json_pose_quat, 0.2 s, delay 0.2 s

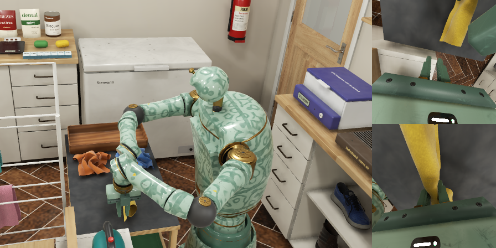R 482 90 46, 0 0 -100, 100 1 0, 18. L 524 242 101, -2 -9 -100, -100 0 2, 15. Base. Camera 712 1371 1132, -28 -82 -50, -96 28 8
{"right": {"position": [0.482, 0.090, 0.046], "rotation": [0.001, 0.703, 0.711, 0.001], "gripper": 0.018}, "left": {"position": [0.524, 0.242, 0.101], "rotation": [0.037, 0.707, -0.705, 0.026], "gripper": 0.015}, "base": [0.000, 0.000, 0.000]}

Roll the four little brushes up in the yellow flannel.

{"right": {"position": [0.485, 0.090, 0.052], "rotation": [0.002, 0.703, 0.711, 0.001], "gripper": 0.014}, "left": {"position": [0.525, 0.242, 0.101]}}
